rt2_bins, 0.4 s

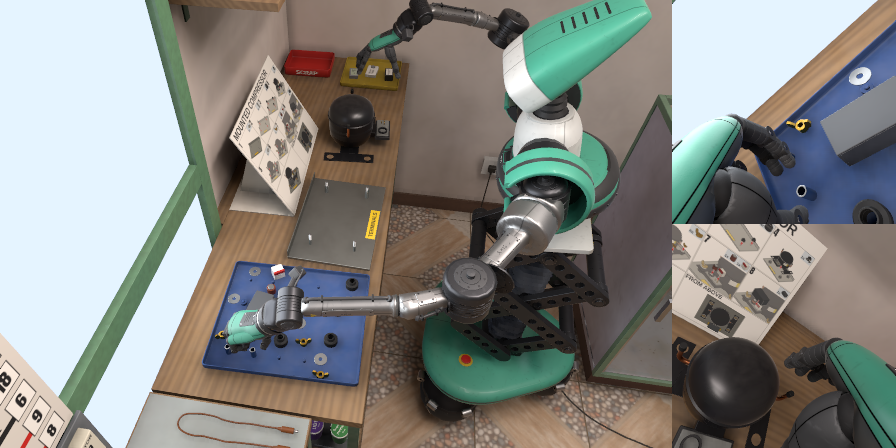R 523 -296 1042, -1 0 -100, 100 0 -1, 96, tips 15 -12 123, 21 106 124, 4 106 125, -13 107 122, -28 104 102. L 613 573 861, 0 0 -100, -100 0 0, 36, tips 15 -21 125, 23 -72 126, 7 -73 125, -10 -41 66, -21 -39 59. Base. Camera 288 1082 1848, 18 -66 -73, -97 -26 0

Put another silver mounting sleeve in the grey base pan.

0 128 128 128 128 128 128 0 128 128 128 128 128 128 128 128 128 128 128 128 128 128 128 128 129 116 130 127 130 188 128 123 128 128 133 128 128 132 128 128 128 128 128 128 128 128 128 128
